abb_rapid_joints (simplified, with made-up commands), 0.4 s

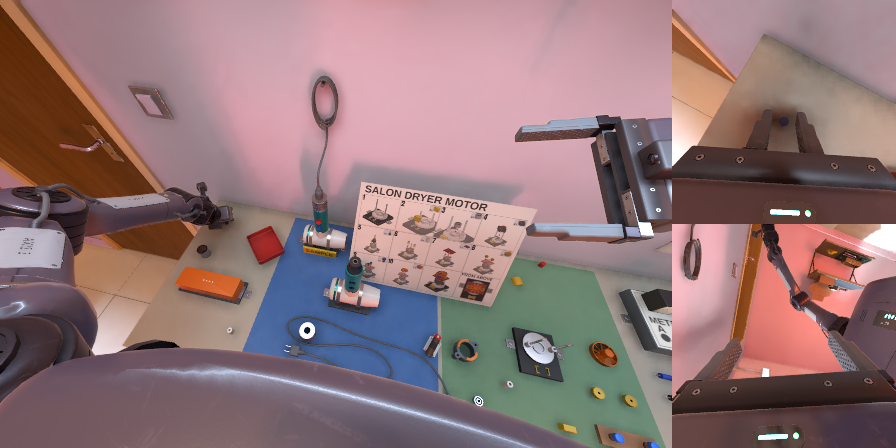R joints 12 74 13 121 -53 59 -131, 381 -163 553, -5 98 -19, -93 -11 -34, 110. L joints 66 56 -114 59 -19 -8 -57, 577 529 30, 47 20 -86, 39 -92 0, 30. Torso joints 854. Base. Camera 127 16 756, 57 12 -81, 21 -98 0
T_ROB_R: MoveAbsJ [12.5,73.5,13.1,121.4,-53.4,59.1,-131.0], v10, fine, tool0;
T_ROB_R: g_MoveTo 110.0;
T_ROB_L: MoveAbsJ [66.1,56.0,-114.3,58.8,-18.6,-8.0,-56.8], v10, fine, tool0;
T_ROB_L: g_MoveTo 29.5;
Set_torso [854.4];
Set_base [0.0,0.0,0.0];

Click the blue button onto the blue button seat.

T_ROB_R: MoveAbsJ [12.5,73.5,13.0,121.4,-53.4,59.1,-131.1], v10, fine, tool0;
T_ROB_L: MoveAbsJ [66.1,56.0,-114.3,58.7,-18.7,-7.9,-56.8], v10, fine, tool0;
T_ROB_L: g_MoveTo 6.5;
Set_base [-0.1,-0.1,0.0];
